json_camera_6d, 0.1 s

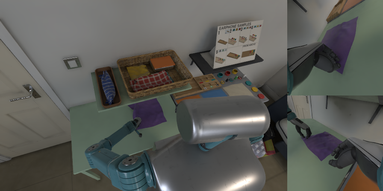R 274 135 1122, -44 74 51, -66 -65 37, 15, tips 15 32 125, 21 62 125, 4 62 126. L -50 246 1149, -5 56 83, -39 75 -53, 8, tips 15 -36 124, 21 -58 125, 4 -59 125. Base. Camera 1095, 6 -58 -81
{"right": {"position": [0.274, 0.135, 1.122], "rotation": [-0.610, 0.172, -0.774, -0.657, -0.655, 0.373], "gripper": 0.015, "thumb": [0.015, 0.032, 0.125], "index": [0.021, 0.062, 0.125], "middle": [0.004, 0.062, 0.126]}, "left": {"position": [-0.050, 0.246, 1.149], "rotation": [0.920, 0.347, -0.181, -0.389, 0.755, -0.528], "gripper": 0.008, "thumb": [0.015, -0.036, 0.124], "index": [0.021, -0.058, 0.125], "middle": [0.004, -0.059, 0.125]}, "base": [0.000, 0.000, 0.000]}

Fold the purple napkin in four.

{"right": {"position": [0.249, 0.143, 1.134], "rotation": [-0.603, 0.271, -0.750, -0.700, -0.631, 0.335], "gripper": 0.015, "thumb": [0.016, 0.032, 0.125], "index": [0.021, 0.062, 0.125], "middle": [0.004, 0.062, 0.126]}, "left": {"position": [-0.051, 0.249, 1.151], "rotation": [0.920, 0.348, -0.179, -0.388, 0.753, -0.532], "gripper": 0.009, "thumb": [0.016, -0.034, 0.125], "index": [0.021, -0.058, 0.125], "middle": [0.004, -0.059, 0.125]}, "base": [0.000, 0.000, 0.000]}
